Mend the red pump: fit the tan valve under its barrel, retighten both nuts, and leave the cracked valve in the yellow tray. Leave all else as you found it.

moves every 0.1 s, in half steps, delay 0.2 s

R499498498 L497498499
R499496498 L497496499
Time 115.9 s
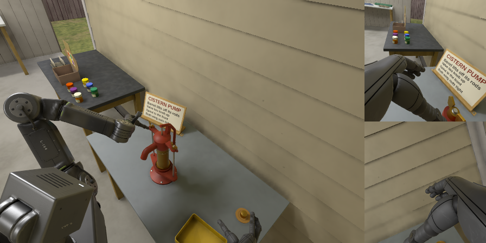C541 R547648310501533594596474508080t513490603i518589604m503590605r489590602l476588586e519696215 L460651418553566553570500429081t513510603i518411604m503411605r489410602l476412586e383599374

R499488498e500490500 L497488499e503490501
R497478499e500480500 L499478498e503478501
R497464499e498466501 L499464498e503464501
R497454499e500456500 L499454498e503454501
R499442498e503446501 L497442499e499448498
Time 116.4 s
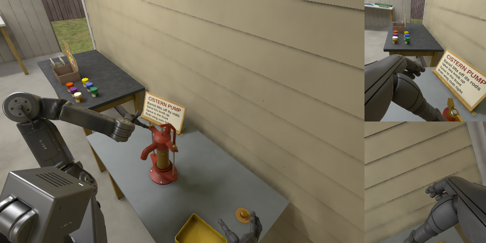C541 R547646310501533594596474508080t513490603i518589604m503590605r489590602l476588586e520693215 L460648418553566553570500429081t513510603i518411604m503411605r489410602l476412586e383596374

R499434498e505440502 L497434499e498446496
R499438498e504442503 L497438499e499446498
R497442499e501444502 L499442498e500446500
R497446499e500448500 L499446498e503446501
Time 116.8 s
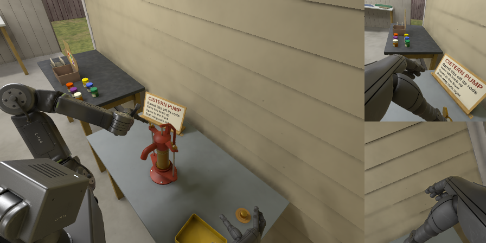C541 R547636310501533594596474508080t513490603i518589604m503590605r489590602l476588586e520683215 L460639419553566553570500429081t513510603i518411604m503411605r489410602l476412586e382587373

R497446499e500446500 L499444498e500446500
R497444499e500446500 L498444496e500446500
R496446497e499448498 L496446497e501446502
R498444496e500446500 L497444499e501446502
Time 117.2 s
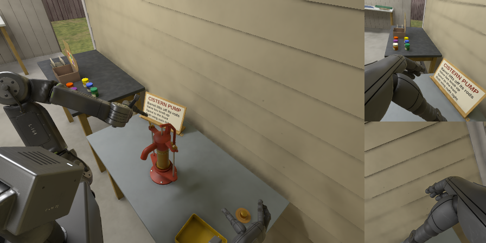C541 R547628310501533594596474508080t513490603i518589604m503590605r489590602l476588586e520676215 L460631419553566553570500429081t513510603i518411604m503411605r489410602l476412586e382580373

R499446498e497448499 L497446499e503446501
R499446498e500446500 L499444498e503444501
R497444499e500446500 L499444498e503444501
R497444499e500446500 L499444498e503444501
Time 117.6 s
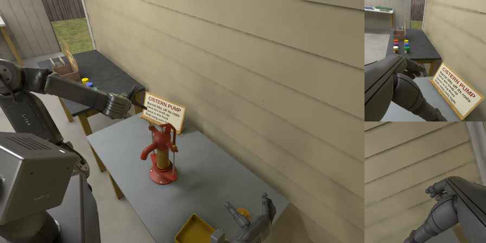C541 R547618310501533594596474508080t513490603i518589604m503590605r489590602l476588586e520665215 L460620419553566553570500429081t513510603i518411604m503411605r489410602l476412586e382569373

R497444499e500446500 L497444499e501446502
R499446498e500446500 L497446499e501446502
R499444498e500446500 L497444499e500446500
R499444498e500446500 L498444496e502446499
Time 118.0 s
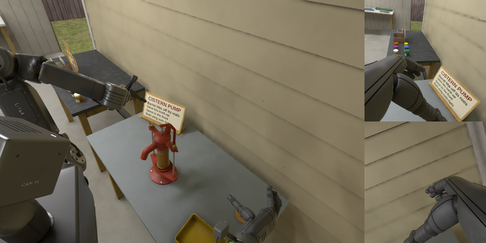C541 R547609310501533594596474508080t513490603i518589604m503590605r489590602l476588586e520656215 L460611419553566553570500429081t513510603i518411604m503411605r489410602l476412586e382560373

R497446499e500448500 L498446496e503446501
R496448497e497448499 L498448496e503446501
R496448497e497448499 L497448499e503446501
R499452498e496450497 L497452499e504446503
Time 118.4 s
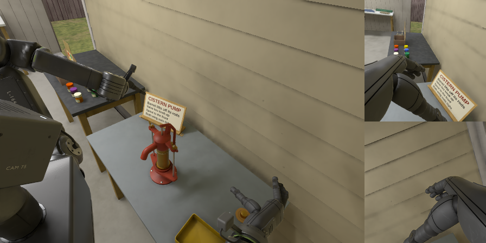C541 R547600310501533594596474508080t513490603i518589604m503590605r489590602l476588586e520647215 L460602418553566553570500429081t513510603i518411604m503411605r489410602l476412586e382551373

R499460498e494456496 L497460499e505448506
R499472498e494470496 L497472499e505462506
L499484498
hold
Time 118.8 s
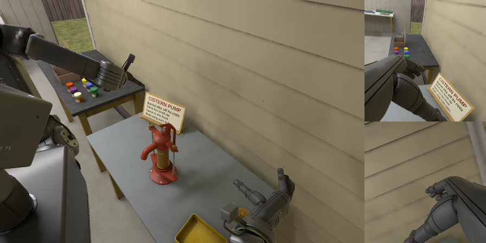C541 R547593310501533594596474508080t513490603i518589604m503590605r489590602l476588586e520641215 L460595418553566553570500429081t513510603i518411604m503411605r489410602l476412586e383544373

hold
R497496499 L497496499
hold
hold
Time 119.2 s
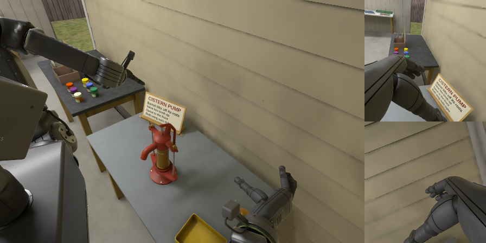C541 R547591310501533594596474508080t513490603i518589604m503590605r489590602l476588586e519639215 L460594418553566553570500429081t513510603i518411604m503411605r489410602l476412586e383541374

hold
B501503503
B503512511
R498498501 B506525523
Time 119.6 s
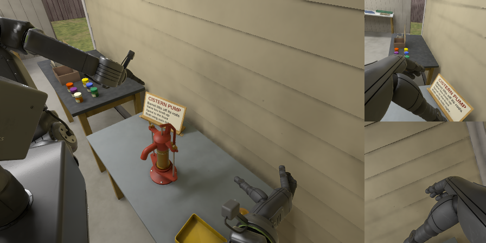C541 R547591310501533594596474508080t513490603i518589604m503590605r489590602l476588586e519639215 L460594419553566553570500429081t513510603i518411604m503411605r489410602l476412586e383542374

B509538535
B511548545
B512555551
B512558552
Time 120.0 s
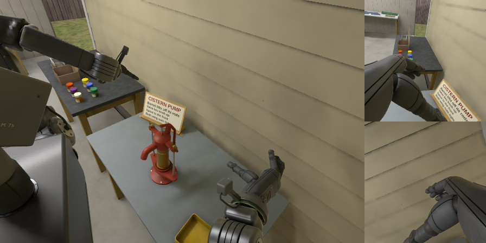C541 R544591325495532594596475514080t513490603i518589604m503590605r489590602l476588586e522638231 L450593428550566557575501434081t513510603i518411604m503411605r489410602l476412586e376542381

B512556551
B511550547
B509542540
B507532530
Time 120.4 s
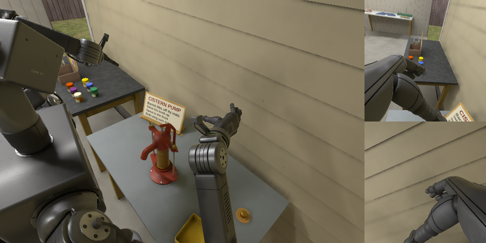C541 R528591375479533592592474530080t513490603i518589604m503590605r489590602l476588586e523638279 L418594460540566563585500447081t513510603i518411604m503411605r489410602l476412586e351542399

B504519517
hold
hold
hold
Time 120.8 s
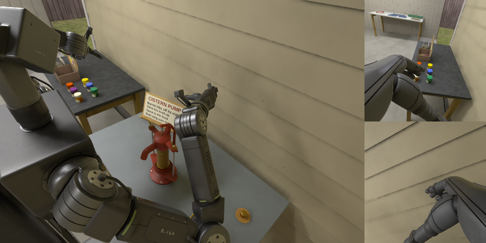C541 R518591395472533590589474537080t513490603i518589604m503590605r489590602l476588586e521638294 L402594472535566566589499454081t513510603i518411604m503411605r489410602l476412586e343541404

hold
hold
hold
hold
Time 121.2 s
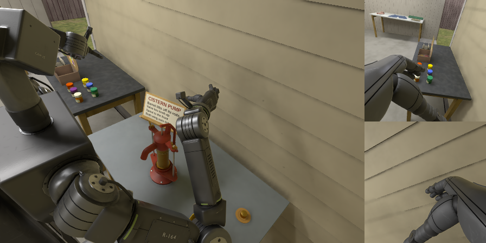C541 R519591392472533590589474537080t513490603i518589604m503590605r489590602l476588586e522638294 L404593469535566567589500454081t513510603i518411604m503411605r489410602l476412586e343541404

hold
hold
hold
hold
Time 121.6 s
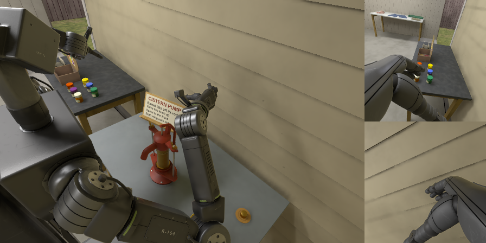C541 R519591393472533590589474537080t513490603i518589604m503590605r489590602l476588586e522638294 L403594471535566566589500454081t513510603i518411604m503411605r489410602l476412586e343542404

hold
E495501
E474507
E442515
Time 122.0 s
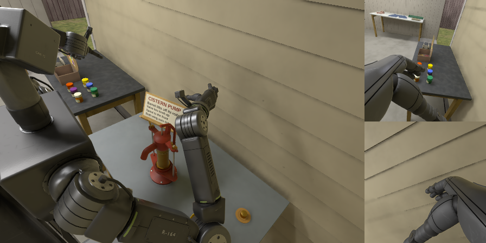C541 R519591393472533590589474537080t513490603i518589604m503590605r489590602l476588586e522638294 L403593470535566566589500454081t513510603i518411604m503411605r489410602l476412586e343541404

E409524
E385530
E378532
E388529
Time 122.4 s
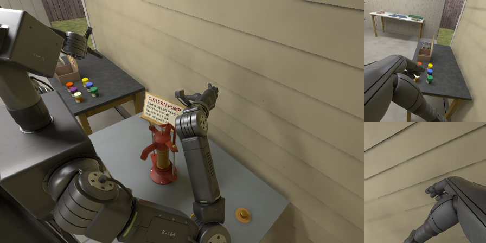C541 R519591393472533590589474537080t513490603i518589604m503590605r489590602l476588586e522638294 L403593470535566566589500454081t513510603i518411604m503411605r489410602l476412586e343541404

E416522
hold
hold
hold
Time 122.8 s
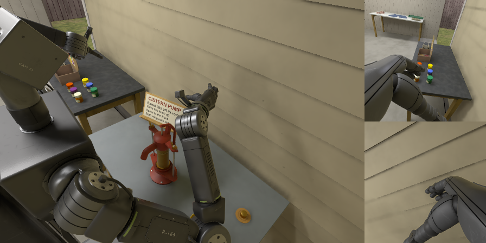C541 R519591393472533590589474537080t513490603i518589604m503590605r489590602l476588586e522638294 L403593470535566566589500454081t513510603i518411604m503411605r489410602l476412586e343542404

hold
hold
hold
hold
hold
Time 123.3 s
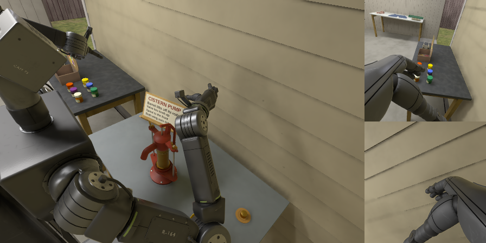C541 R519591393472533590589474537080t513490603i518589604m503590605r489590602l476588586e522638294 L403593470535566566589500454081t513510603i518411604m503411605r489410602l476412586e343541404

Li499500500m500511500r500504501
Li497500500m500533492r500524499l501513505
Li496500500m501548473r501551481l504539502
Li496500500m502541461r502551460l506554482
Lm502521465r502531456l504541462
Lr502508470l503518463
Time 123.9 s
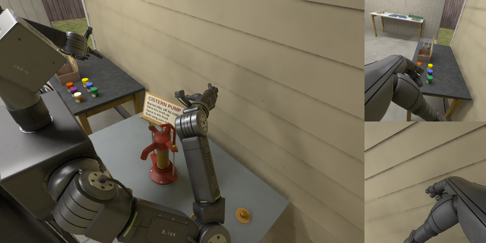C541 R519591393472533590589474537080t513490603i518589604m503590605r489590602l476588586e522638294 L403593470535566566589500454064t513510603i514411604m504457582r490458586l479449588e343541404

Lr500500488
hold
Lr500500499
Ri499500500m500489500r500496501 Ll500500499
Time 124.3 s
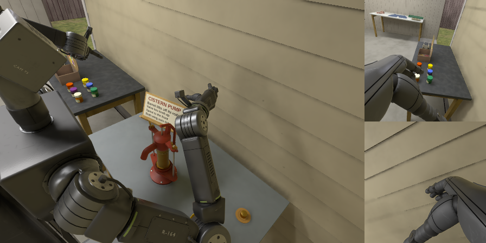C541 R519591393472533590589474537080t513490603i518589604m503590605r489590602l476588586e522638294 L403593470535566566589500454060t513510603i513412604m505463563r491466556l482467551e343541404

Ri497500500m500467492r500476499l501487505 Ll500500499
Ri496500500m501452473r501449481l504461502
Ri496500500m502459461r502449459l506446482
Rm502479465r503469456l505459462
Rm501494481l503482463
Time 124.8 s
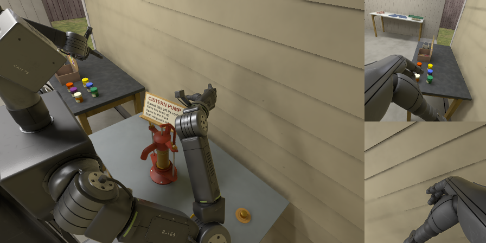C541 R519591393472533590589474537071t513490603i515589604m503558598r489565601l477573591e522638294 L403593470535566566589500454060t513511603i513412604m505463563r492466556l482467551e343541404

Rm500499493r500500489
Rr500501497l501500495
Rr500500498l500500498
L501504496497500497500
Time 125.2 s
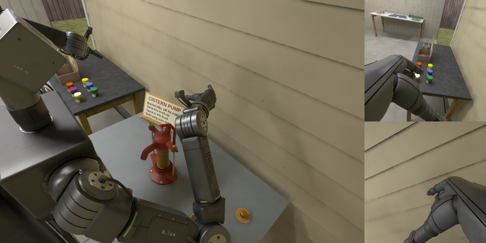C541 R519591393472533590589474537060t513490603i513588604m505537563r492534557l482533552e522638294 L403593470535566566589500454060t513511603i513412604m505463563r492466556l482467551e343541404

Rl500500499 L505514491491500492500
Rl500500499 L511528486479502485500e495508509
L520542478469504478500e490514512
L531554468458504469500e487518516
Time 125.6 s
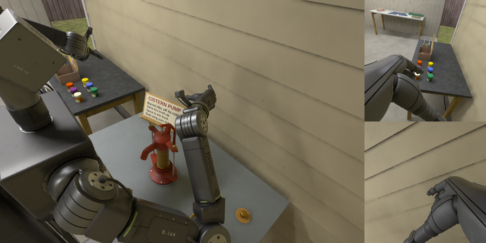C541 R519591393472533590589474537060t513489603i513588604m505537563r492534555l482532551e522638294 L404595470536567564589497454060t513511603i513412604m505463563r492466556l482467551e343542405

L544560456449504458500e484526520
L558560444439504448500e481532526
L575552432432506437500e479536529
L591538422424504428500e477542535
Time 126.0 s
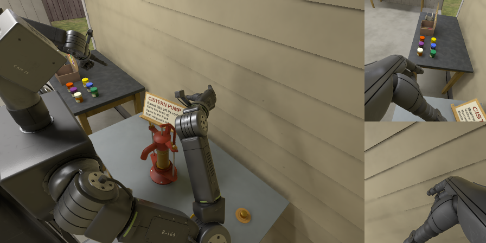C541 R519591393472533590589474537060t513489603i513588604m505537563r492534555l482532550e522638294 L411606462554573543583464458060t513511603i513412604m505463563r492466556l482467551e341546408

L606516413419502419500e477548538
L617486412415498408500e477556541
L622452419411494400500e479560545
L621418433408486395500e479566548
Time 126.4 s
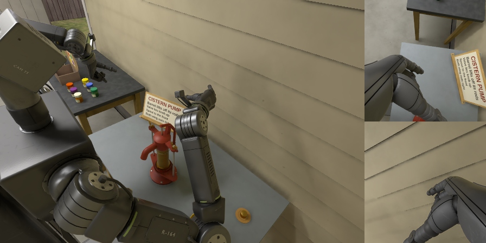C541 R519591393472533590589474537060t513489603i513588604m505537563r492534555l482532550e522638294 L426610450579559516561424479060t513511603i513412604m505463563r492466556l482467551e338551412

L611386458403478391500e485570550
L594366489399468393500e488576552
L575356525395458397500e493580553
L552364560391450406500e500580554
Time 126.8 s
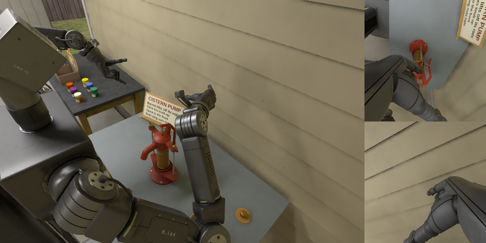C541 R519591393472533590589474537060t513489603i513588604m505537563r492534555l482532550e522638294 L449592439600502509498407537060t513511603i513412604m505463563r492466556l482467551e335563421

L531384592385446417500e506582553
L515418615382442430500e511582553
L505460625378442447500
L501504619374446465500
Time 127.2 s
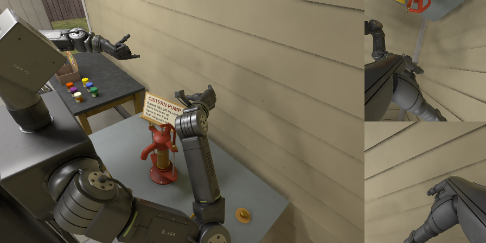C541 R519591393472533590589474537060t513489603i513588604m505537563r492534555l482532550e522638294 L456572451587473542450452572060t513511603i513412604m505463563r492466556l482467550e335572428

L504544603373454479500e528574548
L510578577373462495500e533574548
L515610545370472511500e539580550
L522636508372482528500
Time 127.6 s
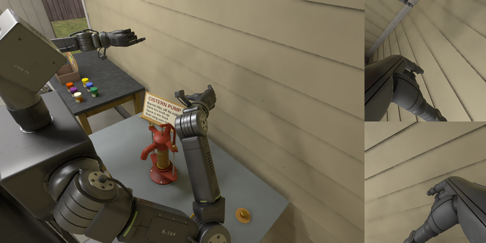C541 R519591393472533590589474537060t513489603i513588604m505537563r492534555l482532550e522638294 L456574472564502576424517563060t513511603i513412604m505463563r492466556l482467550e338583435

L526642465379494541500
Re500502500 L526632426392506551500e566564546
L519610400406516555500e567552541
L511586385422526555500
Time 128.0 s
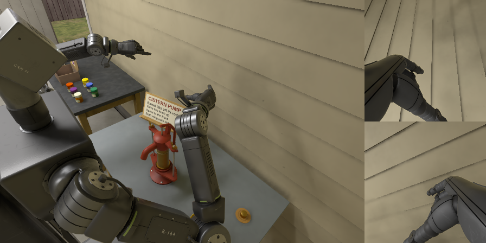C541 R519591393472533590589474537060t513489603i513588604m505537563r492534555l482532550e522638294 L459598473551563559414540533060t513511603i513412604m505463563r492466556l482467550e345596443

L502564383434530552500
L493546391447532547500
L487528407457530540500e555518521
L485518426469528532500e541510516
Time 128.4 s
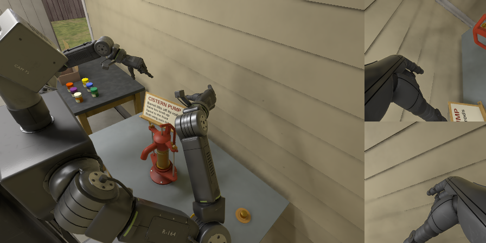C541 R519591393472533590589474537060t513489603i513588604m505537563r492534555l482532550e522638294 L461614454532593517408526530060t513511603i513412604m505463563r492466556l482467550e355604449

L487508446478522524500
L491504464487514516500
hold
L496500492
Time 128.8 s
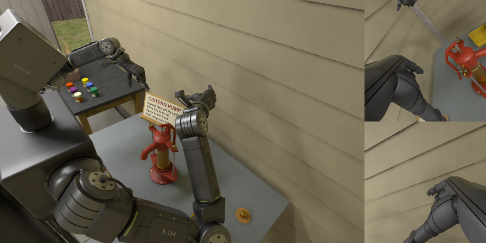C541 R519591393472533590589474537060t513489603i513588604m505537563r492534555l482532550e522638294 L458617441515599496410515540060t513511603i513412604m505463563r492466556l482467550e363606452

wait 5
L498498496
hold
hold
hold
hold
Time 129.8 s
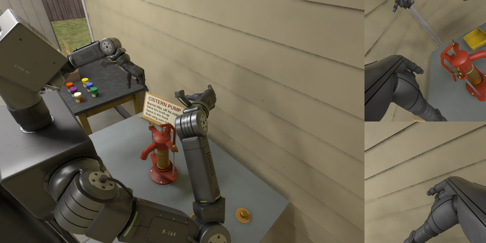C541 R519591393472533590589474537060t513489603i513588604m505537563r492534555l482532550e522638294 L457617440513599494410514541060t513511603i513412604m505463563r492466556l482467550e364606452

R497498497502498501500
R490498500502494504500
R479496501502488510500e501496498
R466494504505480517500e503492497
R455490505507472523500e505490494
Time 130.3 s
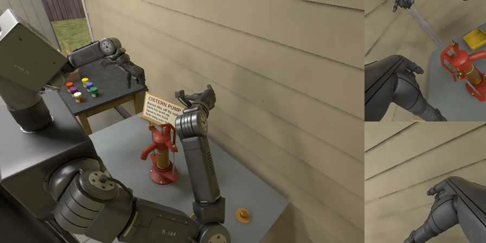C541 R518591393469532590589476539060t513489603i513588604m505537563r492534555l482532550e522639294 L457617440513599494410514541060t513511603i513412604m505463563r492466556l482467550e364606452

R445486502509466530500e505490494
R434480498510460539500e506488492
R428472493511454550500e508488491
R423462487512448558500e508484491
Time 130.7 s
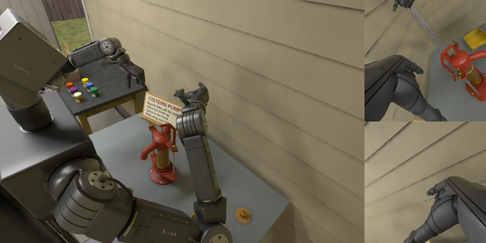C541 R508588394449521583583488554060t513489603i513588604m505537563r492534555l482532550e522637293 L457617440513599494410514541060t513511603i513412604m505463563r492466556l482467550e364606452

R425450478513444570500e507484488
R430438469513442580500e509482486
R441426462511442591500e509478486
R458414456509442600500e508480483
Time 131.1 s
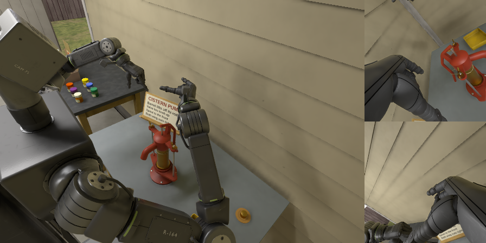C541 R495580391424492564563512577060t513489603i513588604m505537563r492534555l482532550e524634291 L457617440513599494410514541060t513511603i513412604m505463563r492466556l482467550e364606452

R481404454506444610500e508478483
R509400454504446619500e507480485
R538400459501450629500e507480485
R569408469495454637500e507480485
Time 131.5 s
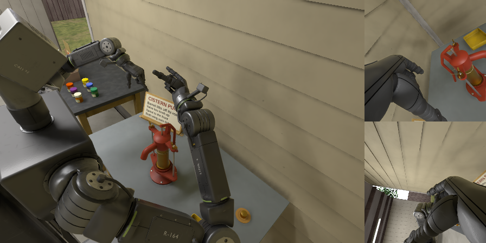C541 R490564383428442538521534592060t513489603i513588604m505537563r492534555l482532550e525630288 L457617440513599494410514541060t513511603i513412604m505463563r492466556l482467550e364606452

R596424480490458643500e505480484
R619446493483462648500e505480484
R634474506479466650500e504478483
R641506516475472652500e504478483
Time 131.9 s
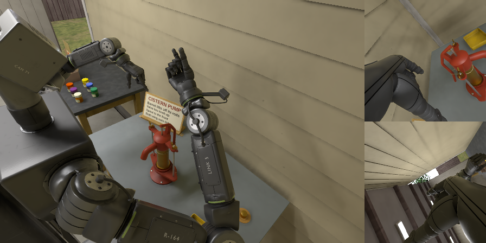C541 R506549379484406530468534588060t513489603i513588604m505537563r492534555l482532550e527626285 L457617440513599494410514541060t513511603i513412604m505463563r492466556l482467550e364606452

R638542524469476653500e504476480
R624578531460480651500e504476480
R605606529455482648500e504476480
R578626524451484643500e502476481
